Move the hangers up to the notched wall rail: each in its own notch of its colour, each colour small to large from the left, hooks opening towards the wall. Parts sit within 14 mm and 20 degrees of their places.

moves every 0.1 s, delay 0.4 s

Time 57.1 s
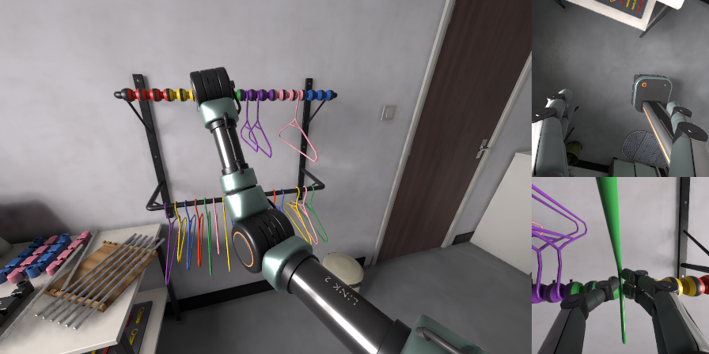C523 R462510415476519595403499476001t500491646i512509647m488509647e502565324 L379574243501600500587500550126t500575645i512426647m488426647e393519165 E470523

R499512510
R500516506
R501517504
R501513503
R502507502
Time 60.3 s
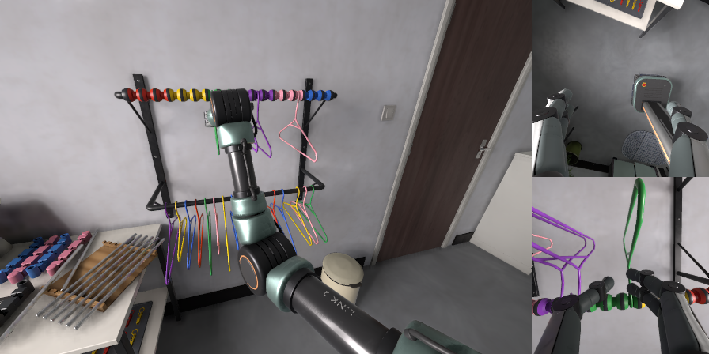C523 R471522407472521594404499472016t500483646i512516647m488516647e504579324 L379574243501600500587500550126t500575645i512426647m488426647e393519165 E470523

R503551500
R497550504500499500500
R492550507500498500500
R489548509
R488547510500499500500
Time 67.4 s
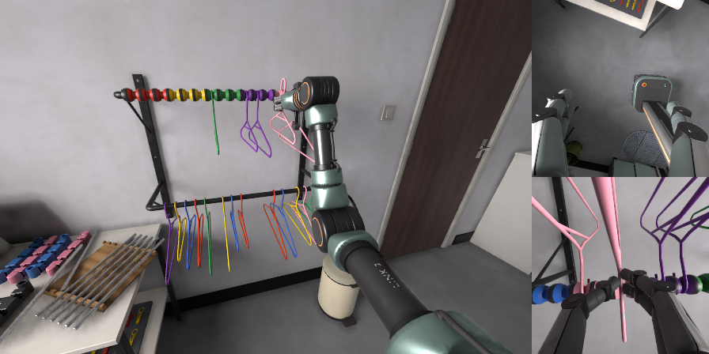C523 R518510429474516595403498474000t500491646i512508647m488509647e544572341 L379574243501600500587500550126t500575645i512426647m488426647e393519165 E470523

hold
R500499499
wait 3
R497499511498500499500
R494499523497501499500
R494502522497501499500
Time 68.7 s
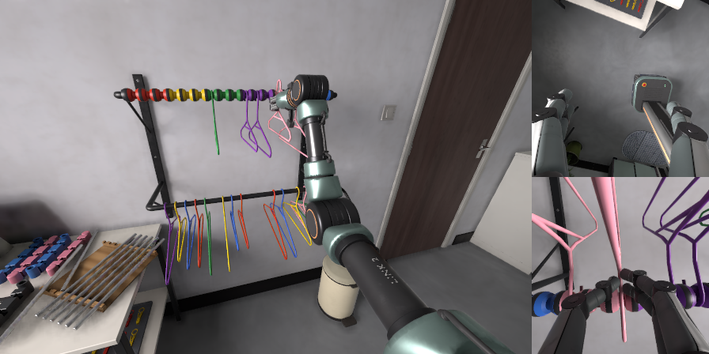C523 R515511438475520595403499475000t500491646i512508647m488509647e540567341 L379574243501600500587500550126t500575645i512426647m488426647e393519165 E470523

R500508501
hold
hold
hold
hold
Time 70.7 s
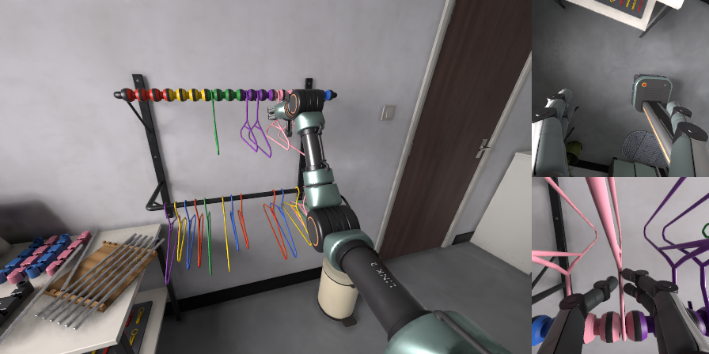C523 R515519441475521595403498475007t500488646i512510647m488512647e541572341 L379574243501600500587500550126t500575645i512426647m488426647e393519165 E470523

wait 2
R503497492
R505495483
R508494475
R509494470
R509497465
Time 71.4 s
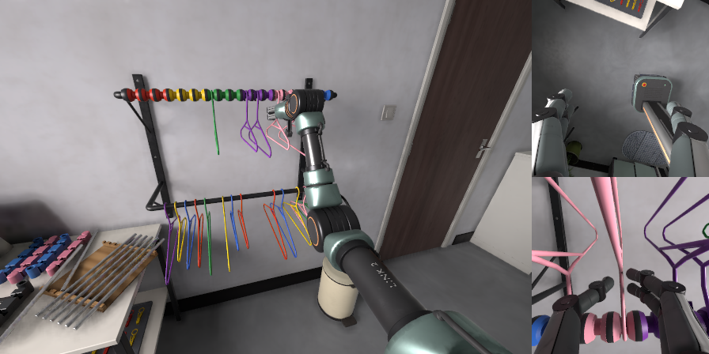C523 R515519441475521595403498475017t500483646i512516647m488517647e541572341 L379574243501600500587500550126t500575645i512426647m488426647e393519165 E470523

R509504463500501500500
R509514460
R509524458500501500500
R508532460500502501500
R507538464501502501500
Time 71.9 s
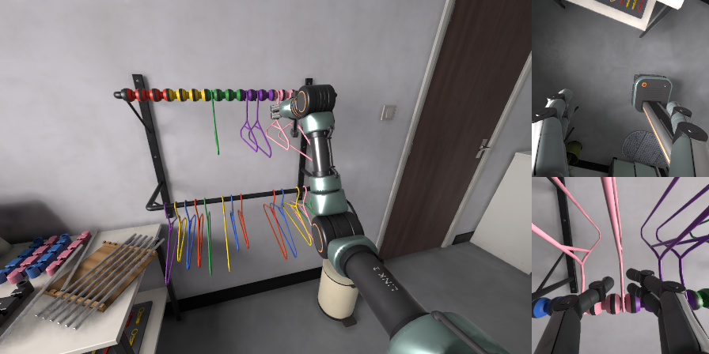C523 R518517427475521595403499475017t500483646i512516647m488517647e545577340 L379574243501600500587500550126t500575645i512426647m488426647e393519165 E470523

R505544473
R503548482
R501550493500501500500
R500552502
R501550509501500500500
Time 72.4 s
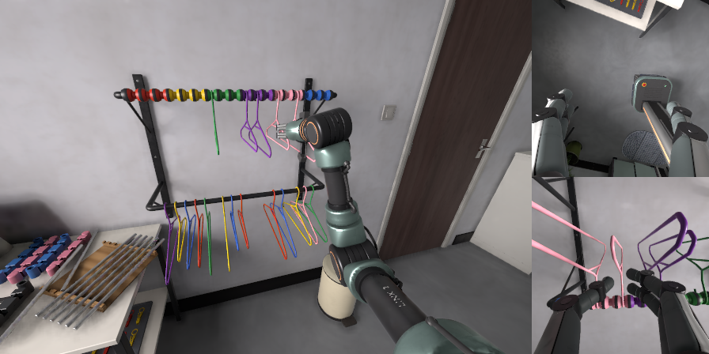C523 R522531406479519596402498478017t500483646i512516647m488517647e558594336 L379574243501600500587500550126t500575645i512426647m488426647e393519165 E470523

R502550514
R503549518
R503549520
R502548521500499499500
R502547522
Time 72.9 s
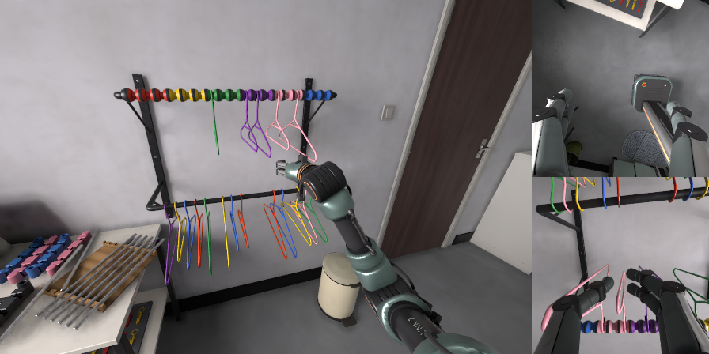C523 R522559403480518596402499479017t500483646i512516647m488517647e577611322 L379574243501600500587500550126t500575645i512426647m488426647e393519165 E470523

R503545522501500500500
R503545523
R503546524
R502544525500499500500
R501541527
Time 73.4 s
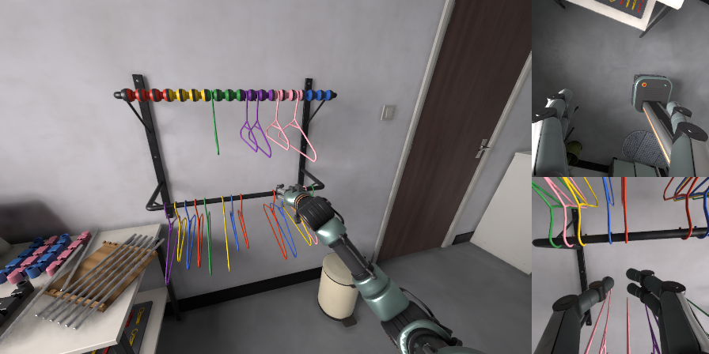C523 R523586415479518596402499479017t500483646i512516647m488517647e582619311 L379574243501600500587500550126t500575645i512426647m488426647e393519165 E470523

R500536528
R498529527501500499500
R497518523
R498508513500500500500
hold
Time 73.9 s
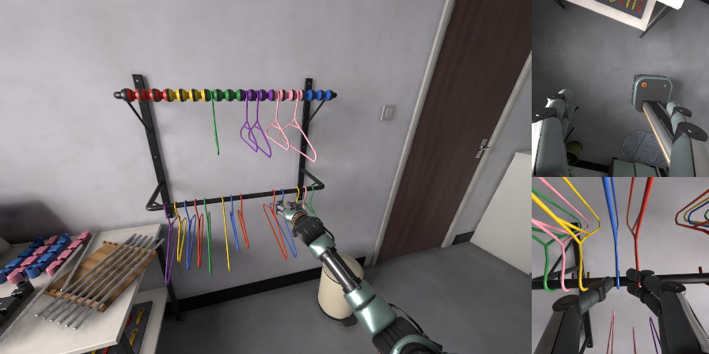C523 R524611429478517596402499478017t500483646i512516647m488517647e575625307 L379574243501600500587500550126t500575645i512426647m488426647e393519165 E470523

R501499499
hold
R500499501t500505500i500495500m500496500
R499500508m500495500
R498501513500499500500t500505500i500495500m500495500
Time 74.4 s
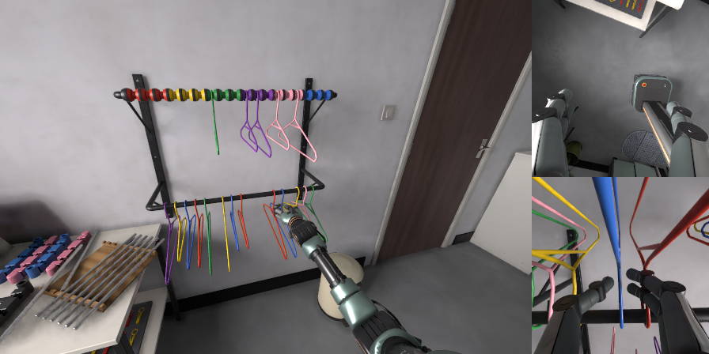C523 R523620439478517596403500478017t500483646i512516647m488517647e567625311 L379574243501600500587500550126t500575645i512426647m488426647e393519165 E470523

R498500510t500505500i500494500m500495500
Rt500505500i500495500m500495500
R501499499t500505500i500494500m500495500
Rt500500499i500499500m500497500
Rt500504498i500496498m500497498
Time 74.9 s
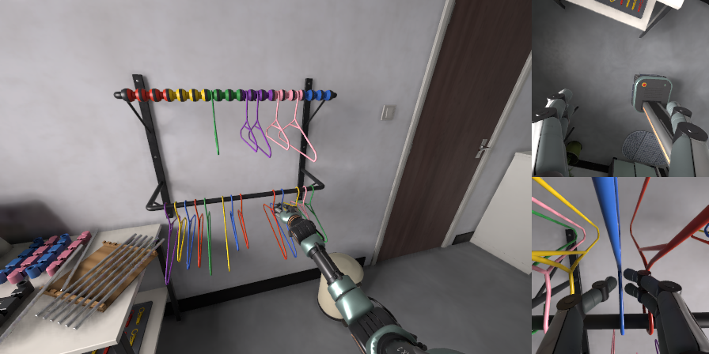C523 R523621442478517596403500477008t500487646i512512647m488513647e564624313 L379574243501600500587500550126t500575645i512426647m488426647e393519165 E470523

Rt500508496i500494497m500495497
R500498499m500496498
R501492497
R502484495
R503479492500499500500m500495498
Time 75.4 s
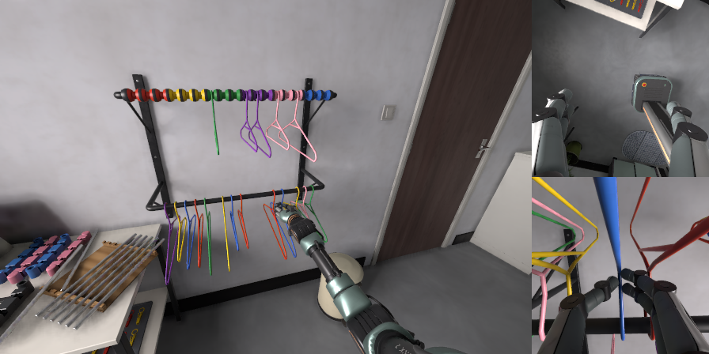C523 R523621443477517596403500477002t500489646i512508647m488509647e564624314 L379574243501600500587500550126t500575645i512426647m488426647e393519165 E470523

R504477487
R506480480499499500500
R508482475498499500500
R509482471495500500500
R511478470491502500500
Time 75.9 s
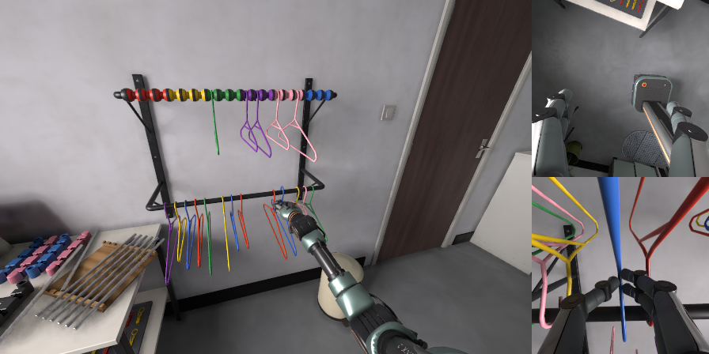C523 R523615441477517596403500476001t500490645i512508647m488509647e566623314 L379574243501600500587500550126t500575645i512426647m488426647e393519165 E470523

R513472467487503500500
R516468466484504499500
R518465466483504499500
R520463467482504499500
R523461470483504499500
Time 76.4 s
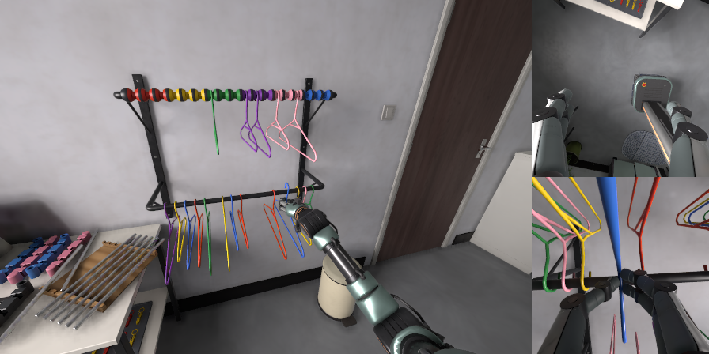C523 R526607430476523594403499476001t500490645i512508647m488509647e579621310 L379574243501600500587500550126t500575645i512426647m488426647e393519165 E470523

R524461473484504499500
R527460475486504499500
R529460478489504499500
R529458482493503499500
R527456486496501500500
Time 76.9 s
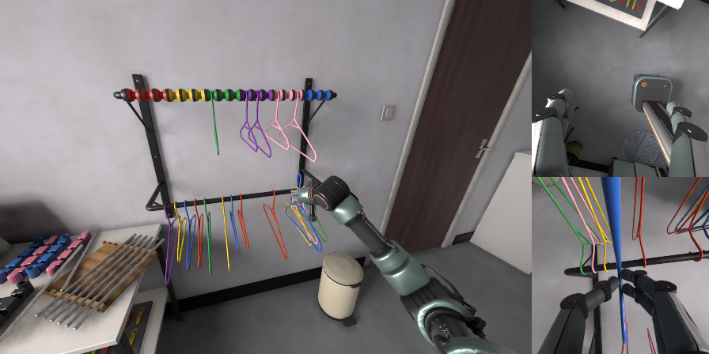C523 R537588410484552584401494485001t500490645i512508647m488509647e594603317 L379574243501600500587500550126t500575645i512426647m488426647e393519165 E470523

R525453492500500500500
R521454500503499499500
R517455511507498500500
R513457520509498500500
R512458526511498500500
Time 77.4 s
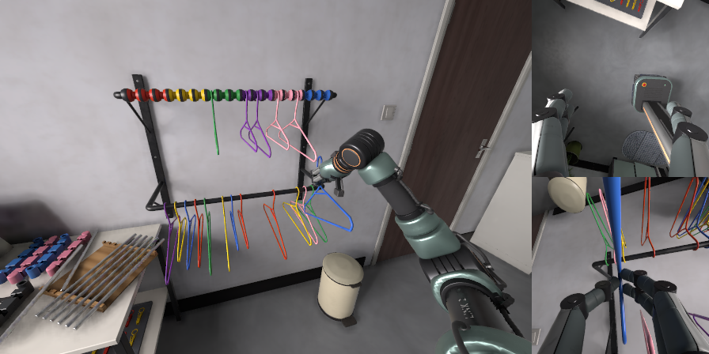C523 R551566399490567574401494491001t500490645i512508647m488509647e601584322 L379574243501600500587500550126t500575645i512426647m488426647e393519165 E470523

R510459529512497500500
R509460531513497501500
R508462531514497501500
R507464533515497501500
R506464535515496501500
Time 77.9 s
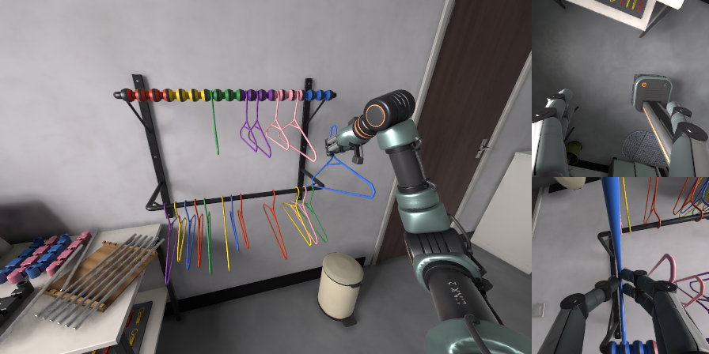C523 R560542406486557581401495487001t500490645i512508647m488509647e592578330 L378574243501600500587500550126t500575645i512426647m488426647e393519165 E470523

R504466536514497502500
R502471535513498502500
R500477533512498501500
R498484526509498501500
R498491513505499501500
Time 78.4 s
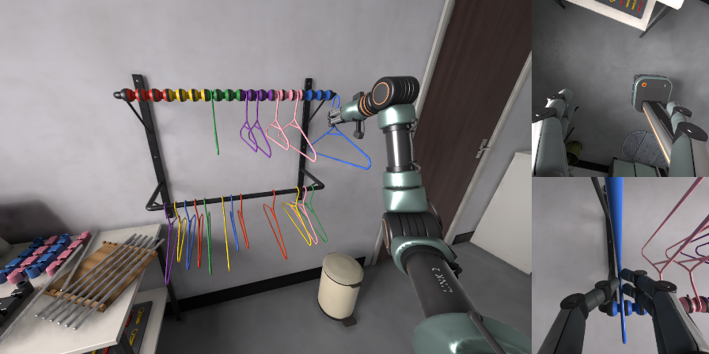C523 R564523423480538591402497480001t500490645i512508647m488509647e580571336 L379574243500600500587500550126t500575645i512426647m488426647e393519165 E470523

R500497503
hold
hold
hold
hold
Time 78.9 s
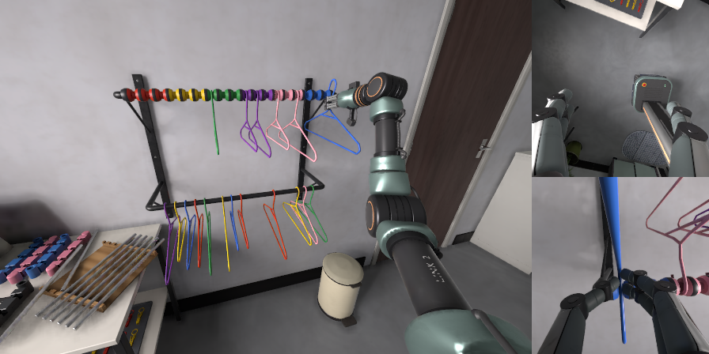C523 R564510441475519595403499474001t500490645i512508647m488509647e572563339 L379574243501600500587500550126t500575645i512426647m488426647e393519165 E470523

hold
R500498498
hold
hold
hold
